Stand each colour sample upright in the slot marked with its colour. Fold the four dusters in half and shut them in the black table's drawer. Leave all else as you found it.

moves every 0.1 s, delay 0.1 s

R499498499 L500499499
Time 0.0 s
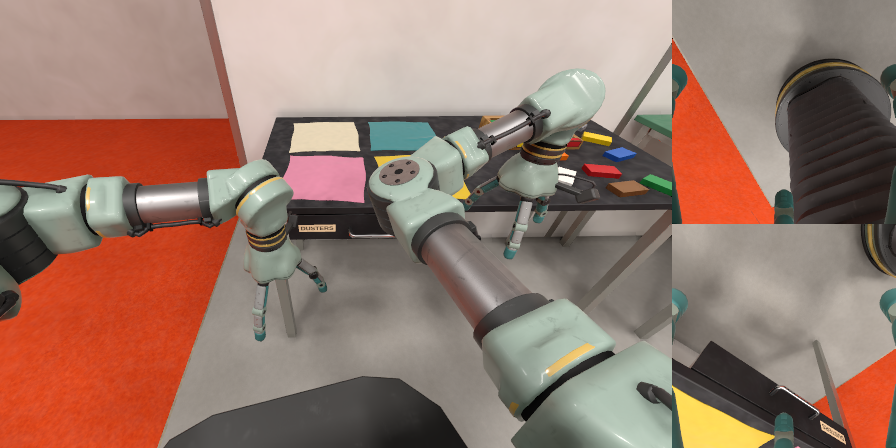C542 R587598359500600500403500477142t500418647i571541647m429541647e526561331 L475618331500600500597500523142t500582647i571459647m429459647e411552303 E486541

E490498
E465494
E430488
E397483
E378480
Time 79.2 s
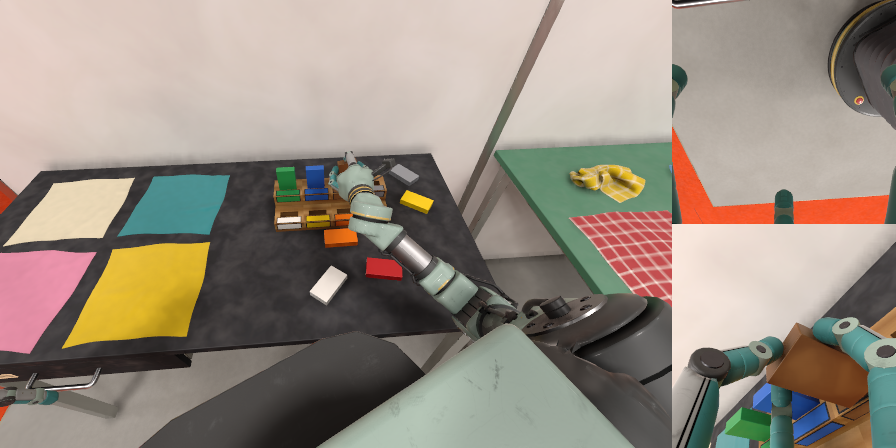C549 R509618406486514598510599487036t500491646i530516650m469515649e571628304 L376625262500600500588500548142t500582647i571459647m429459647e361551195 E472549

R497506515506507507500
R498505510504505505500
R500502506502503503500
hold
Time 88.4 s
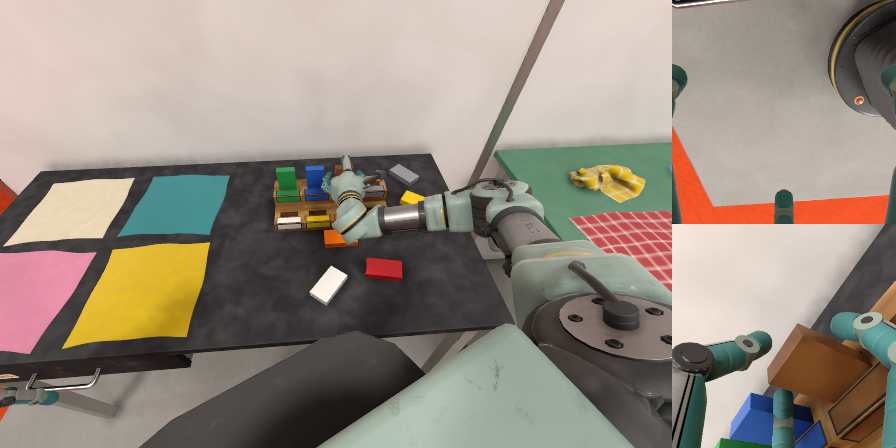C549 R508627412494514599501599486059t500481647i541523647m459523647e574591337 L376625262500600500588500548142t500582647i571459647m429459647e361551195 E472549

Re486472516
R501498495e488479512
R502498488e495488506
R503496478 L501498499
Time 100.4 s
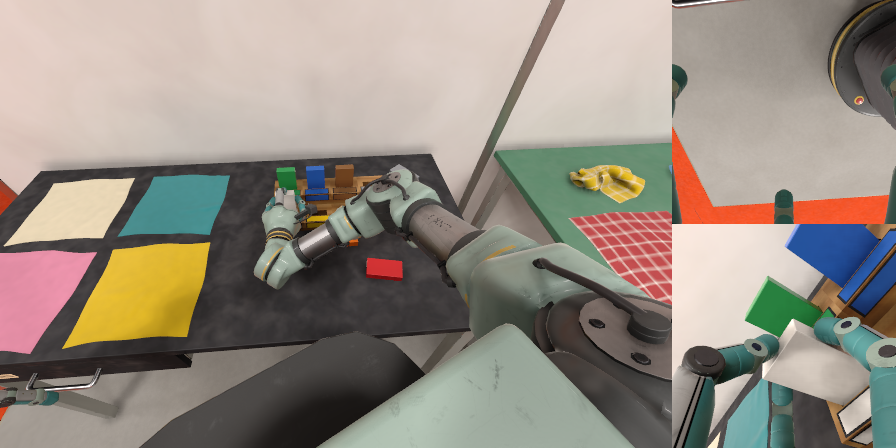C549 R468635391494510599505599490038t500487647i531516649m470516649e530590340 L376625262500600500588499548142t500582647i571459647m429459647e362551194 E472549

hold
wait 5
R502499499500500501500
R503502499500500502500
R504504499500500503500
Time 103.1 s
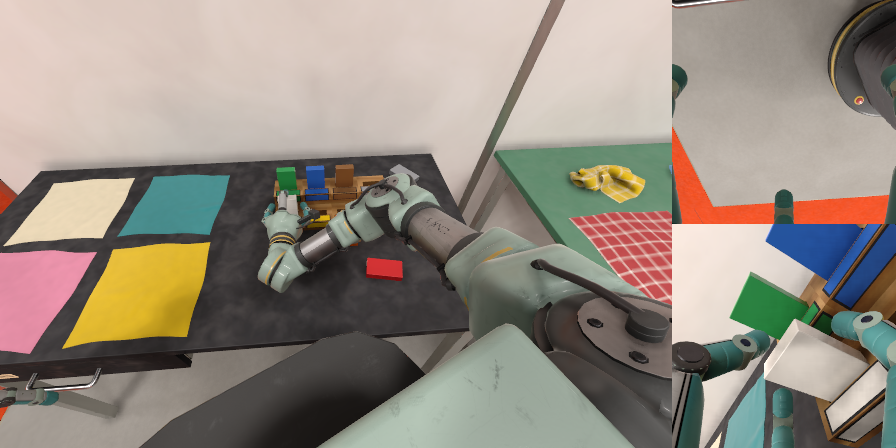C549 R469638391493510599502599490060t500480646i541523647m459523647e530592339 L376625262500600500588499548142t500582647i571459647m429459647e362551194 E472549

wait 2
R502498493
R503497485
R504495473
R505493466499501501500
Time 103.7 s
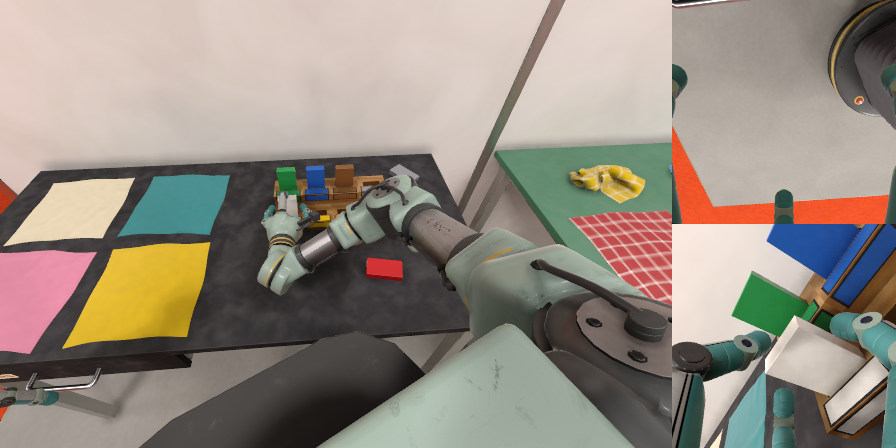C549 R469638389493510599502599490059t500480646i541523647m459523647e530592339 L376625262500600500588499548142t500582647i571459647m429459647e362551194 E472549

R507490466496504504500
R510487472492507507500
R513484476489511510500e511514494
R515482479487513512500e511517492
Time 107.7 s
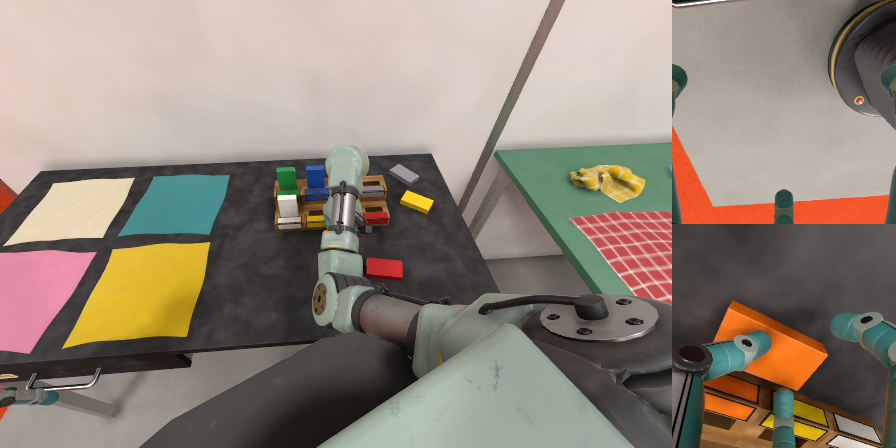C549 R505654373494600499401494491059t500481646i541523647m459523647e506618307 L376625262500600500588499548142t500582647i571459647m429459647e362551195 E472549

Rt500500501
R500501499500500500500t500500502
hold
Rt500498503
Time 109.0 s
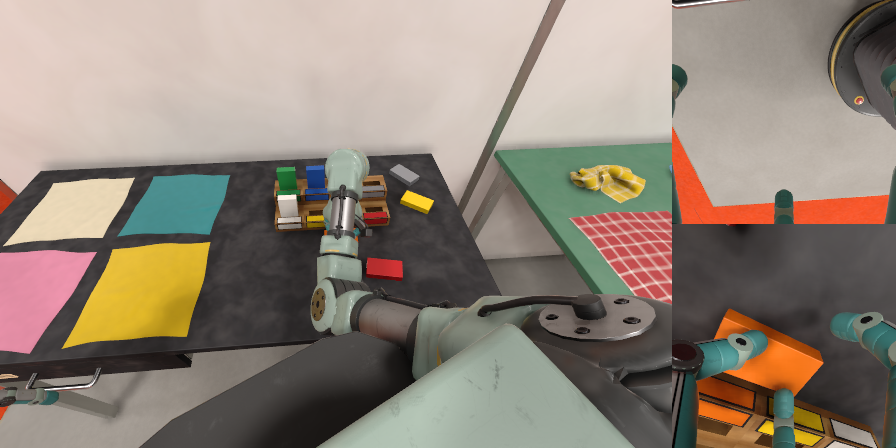C549 R505654370495600499401494491061t500478645i541523647m459523647e505619305 L376625262500600500588500548142t500582647i571459647m429459647e362551195 E472549

R502500487t500508503
R502500488t500505503
R502499490t500502500
R501499492t500498499m500500501e501503496
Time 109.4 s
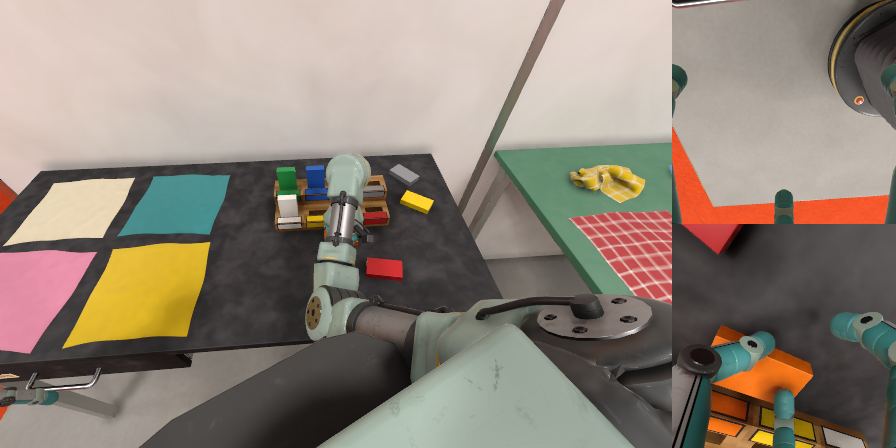C549 R505655366494600499401494491057t500484648i541523647m459523646e503620301 L376625262500600500588499548142t500582647i571459647m429459647e362551195 E472549

Re503503498
R502497497t500498499
R502494498m501500501
R504491500m502500501
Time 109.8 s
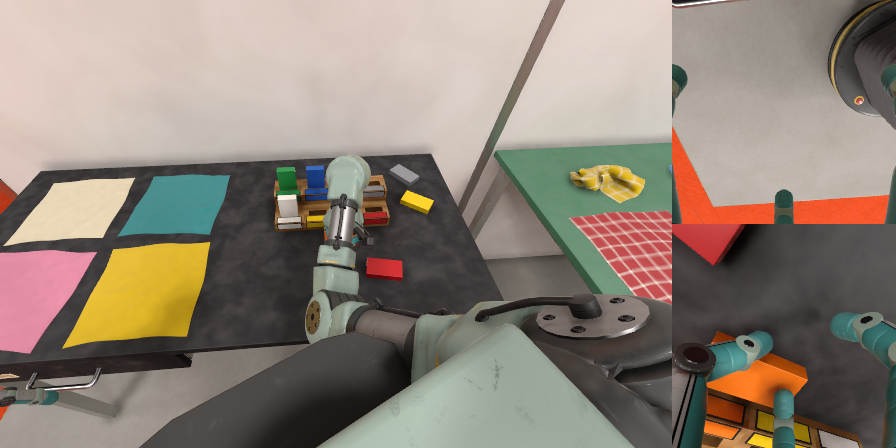C549 R505654365494600499401494491059t500481647i541523647m459524647e503621300 L376625262500600500588499548142t500582647i571459647m429459647e362551195 E472549

R508489503m501500500
R510491504
R508494503
Rm499500499
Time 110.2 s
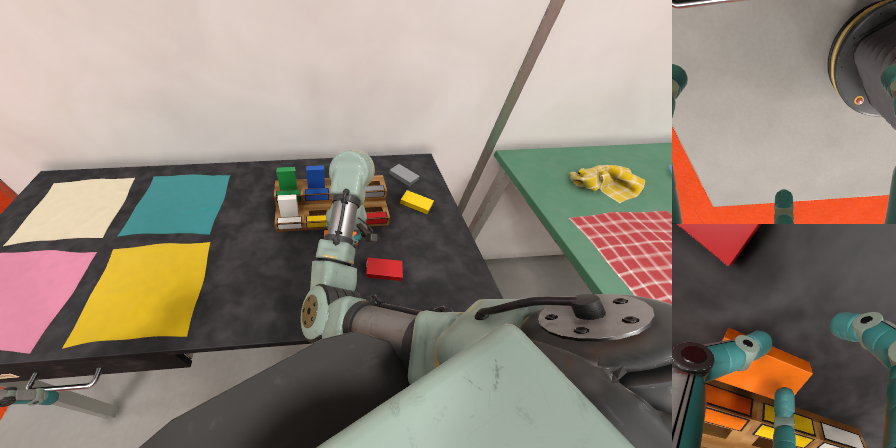C549 R507652366494600499401494491058t500481647i541523647m460523647e501619301 L376625262500600500588499548142t500582647i571459647m429459647e362551195 E472549

R502498500
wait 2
Rm486508500
hold
Rm487507500
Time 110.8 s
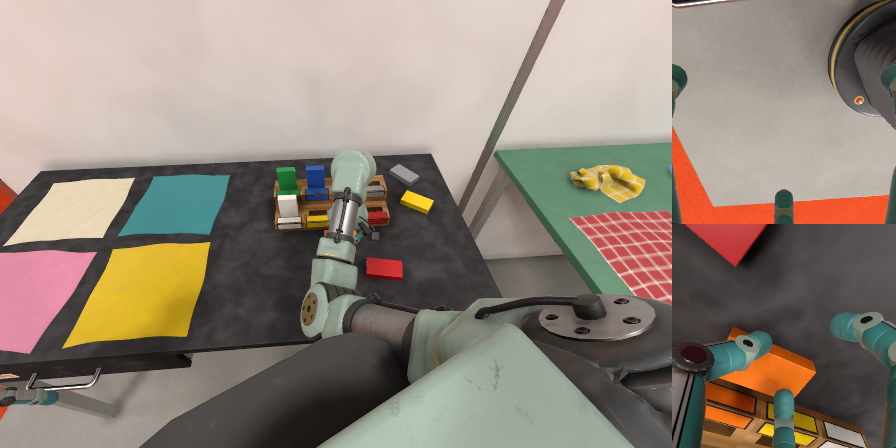C549 R508651366494600499401494491060t500481647i541523647m458524647e501618302 L376625262500600500588499548142t500582647i571459647m429459647e362551195 E472549

Rm491505500
Rm493504500
Rm494504500
Rm494504500
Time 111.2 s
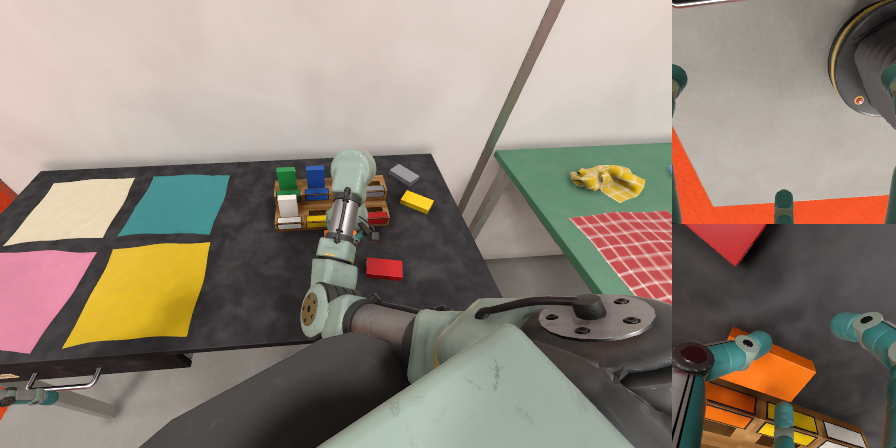C549 R508651366494600499401494491072t500481647i541523647m443533647e501618302 L376625262500600500588499548142t500582647i571459647m429459647e362551195 E472549

Rm494503500
hold
hold
hold
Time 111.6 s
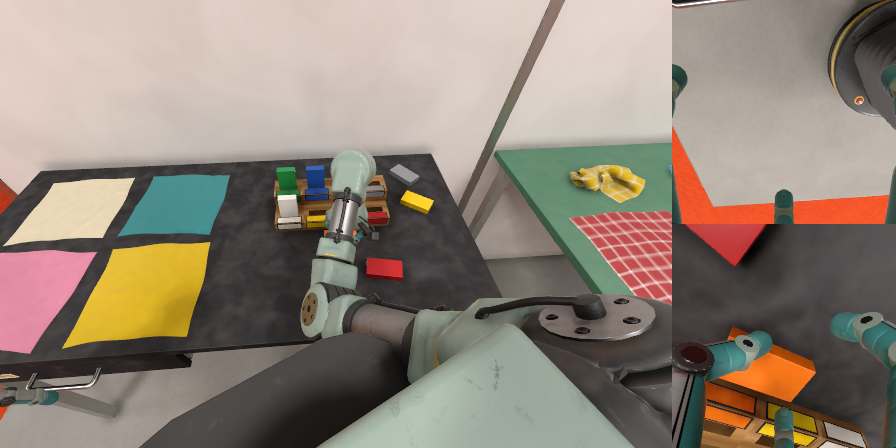C549 R508651366494600499401494491077t500481647i541523647m435537647e501618302 L376625262500600500588499548142t500582647i571459647m429459647e362551195 E472549

R511499504
R521499507501500500500e508499509
R530500510e511499512
R531502509e511499512
R522505507
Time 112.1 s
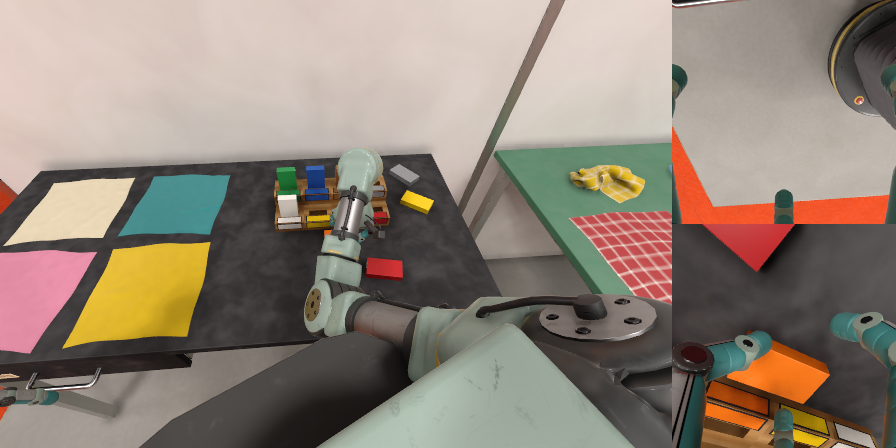C549 R512652368495600500401494491077t500481647i541523647m435537647e503618304 L376625262500600500588499548142t500582647i571459647m429459647e362551195 E472549

R513507504
R505509502
R502509500
R501509500
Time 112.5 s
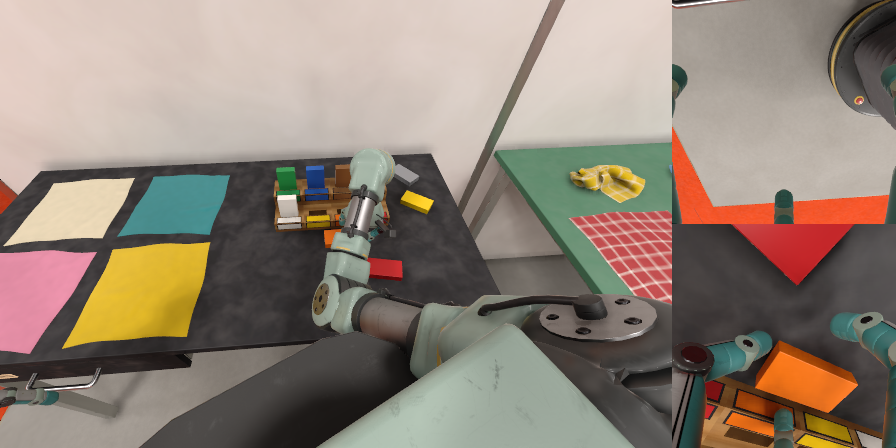C549 R518654370494600500401494491077t500481647i541523647m435537647e506619305 L376625262500600500588500548142t500582647i571459647m429459647e362551195 E472549

R501507500
R501505500
hold
R501501497m500501499
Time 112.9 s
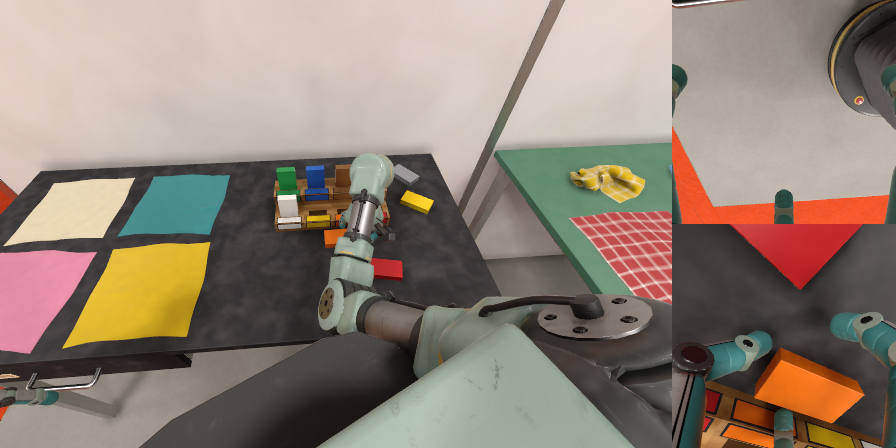C549 R518657370495600500401495491077t500481647i541523647m435537647e508621305 L376625262500600500588499548142t500582647i571459647m429459647e362551195 E472549

R501500495
R502500492
R502499489
R503499488m500500501
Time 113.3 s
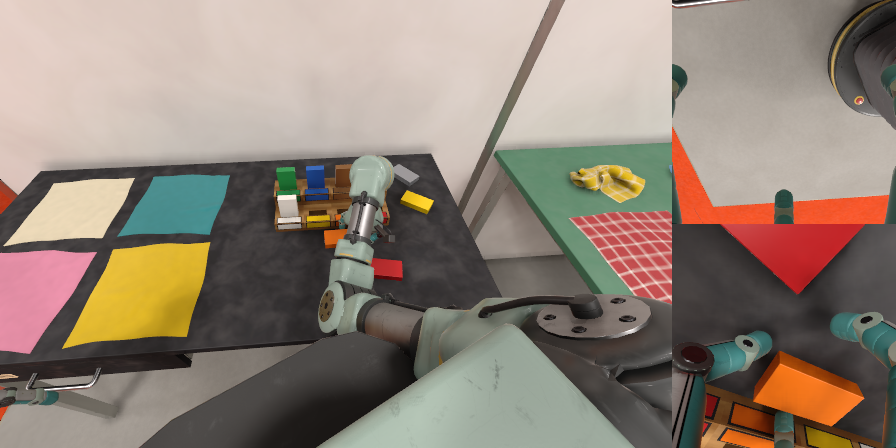C549 R518657369495600500401495491078t500481647i541523647m435538646e508621304 L376625262500600500588499548142t500582647i571459647m429459647e362551195 E472549

R502499487m501499501
R502499488m502499502
R502499488m503498502
R502499491m504498502
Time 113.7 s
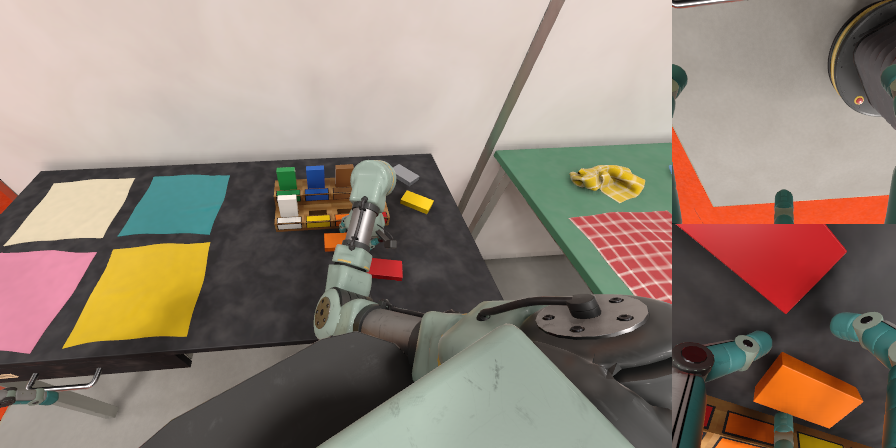C549 R518657365494600500401494491078t500481647i541523647m434537647e506622301 L376625262500600500588499548142t500582647i571459647m429459647e362551195 E472549

R502498493m505499501
R501495497m504500499
R501492500m501502498
R501488505m498502498
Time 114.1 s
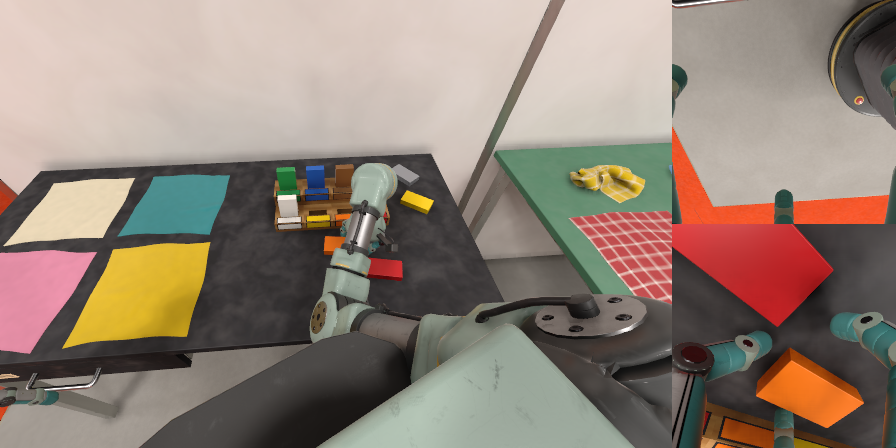C549 R518657363495600500401495491075t500481647i541523647m438536648e505622299 L376625262500600500588499548142t500582647i571459647m429459647e362551195 E472549

R501487508
Rm497500500
hold
R501497501
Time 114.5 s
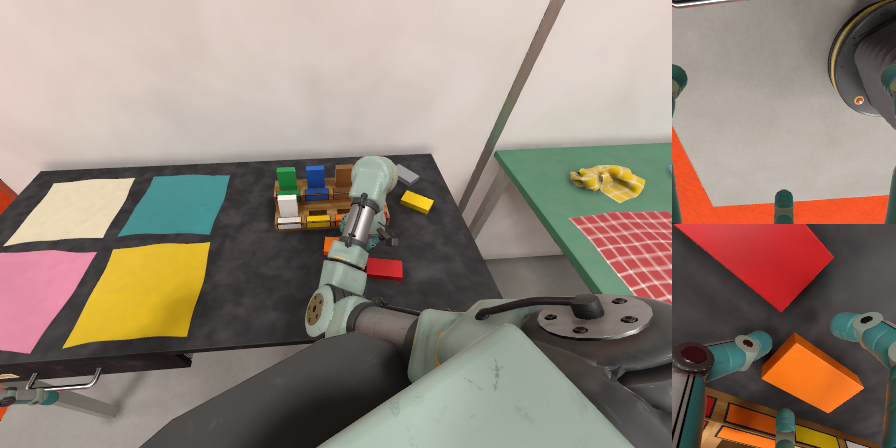C549 R518654364495600500401495491077t500481647i541523647m437538646e503620302 L376625262500600500588499548142t500582647i571459647m429459647e362551195 E472549

R501498500
hold
hold
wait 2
R501500499
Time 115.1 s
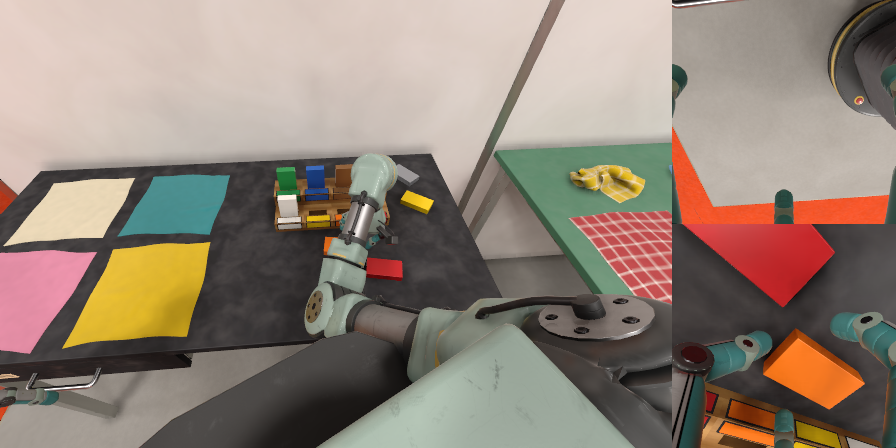C549 R518653365495600500401495491078t500481647i541523647m435538646e503619302 L376625262500600500588499548142t500582647i571459647m429459647e362551195 E472549

hold
hold
R501499500
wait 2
Rm510494502
Rm515491503
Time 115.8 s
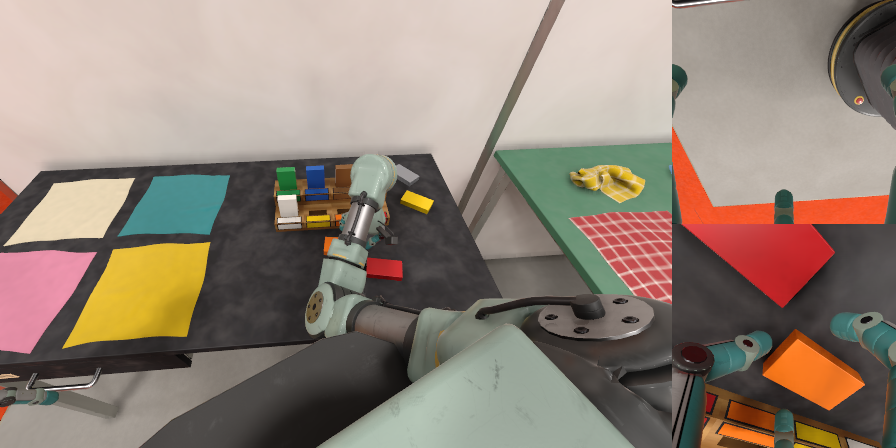C549 R518654365495600500401495491077t500481647i541523647m435537647e503619302 L376625262500600500588499548142t500582647i571459647m429459647e362551195 E472549

Rm514492503
Rm511493501
Rm508496500
Rm506497499
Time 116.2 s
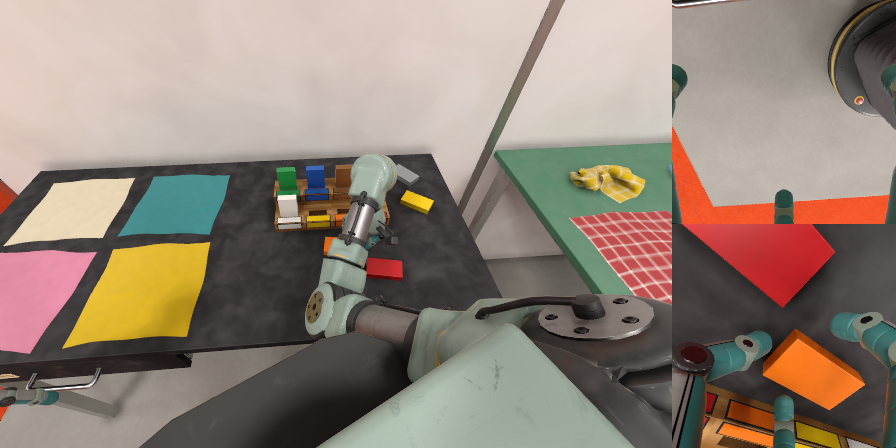C549 R518654365495600500401495491065t500481647i541523647m451528649e503619302 L376625262500600500588499548142t500582647i571459647m429459647e362551195 E472549

Rm505497499
Rm505497498
Rm504497498
hold
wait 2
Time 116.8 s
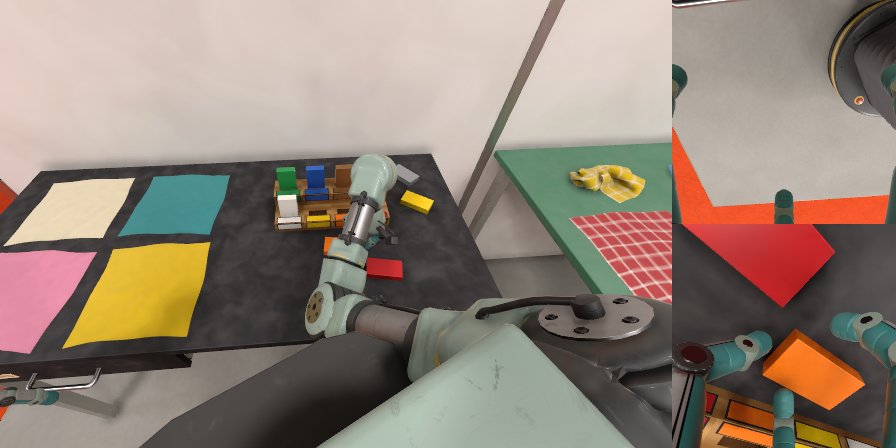C549 R518653365495600500401495491059t500481647i541523647m459523647e503619302 L376625262500600500588499548142t500582647i571459647m429459647e362551195 E472549

R499499503500504500500
R496498506500509500500
R493498509500512500500
R493499509500513500500
R495502506500509500500
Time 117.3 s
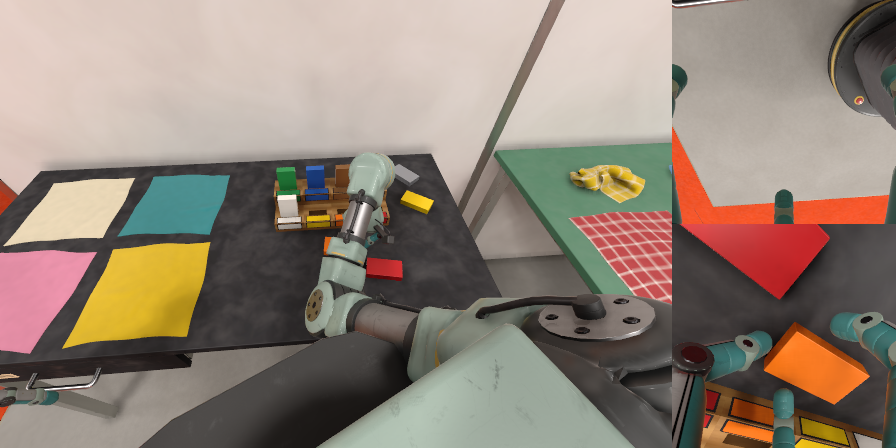C549 R517653366495600500400495498059t500481647i541523647m459523647e503619303 L376625262500600500588499548142t500582647i571459647m429459647e362551195 E472549

R498503503
R500507501
R501509500
R501511499
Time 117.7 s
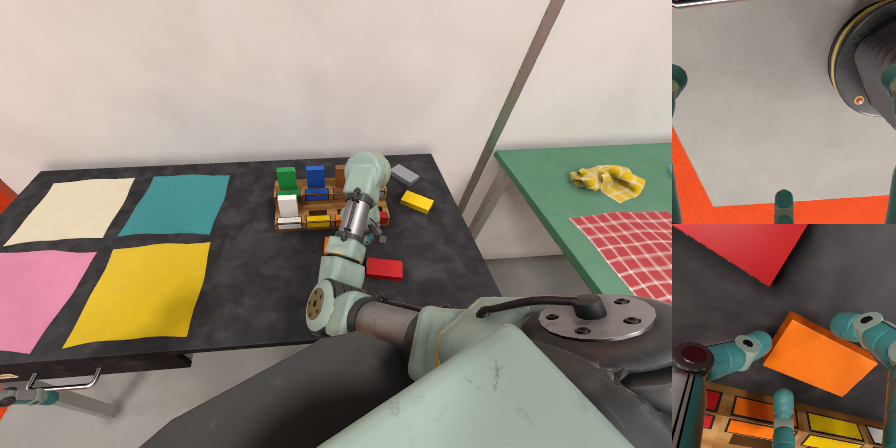C549 R515655368495600500400495506059t500481647i541523647m459523647e504619303 L376625262500600500588499548142t500582647i571459647m429459647e362551195 E472549

R501510499
R501507500
R501504500
hold
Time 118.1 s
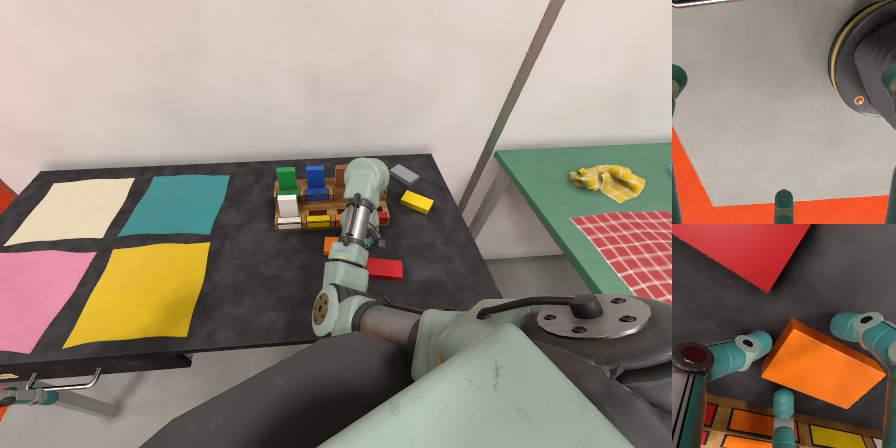C549 R515658368495600500400495506059t500481647i541523647m459523647e506621302 L376625262500600500588499548142t500582647i571459647m429459647e362551195 E472549

hold
hold
Ri489494501m511494501
Rt500509500i490495501m510495501
Rt500510501i490495501m510495501
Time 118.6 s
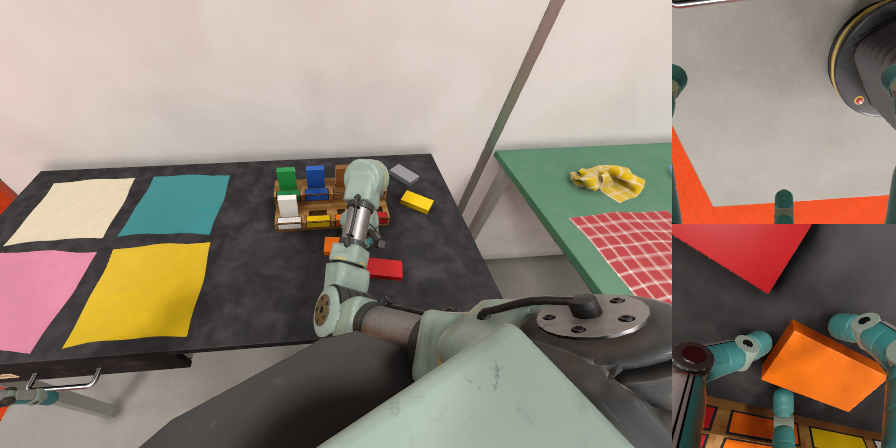C549 R515659368495600501400495506053t500481647i537521647m463521647e506621302 L376625262500600500588499548142t500582647i571459647m429459647e362551195 E472549

Ri489494500m510494500
Rt500509500i489494499m511494499
Rt500507498i489494498m511493499
Rt500506496m512494498
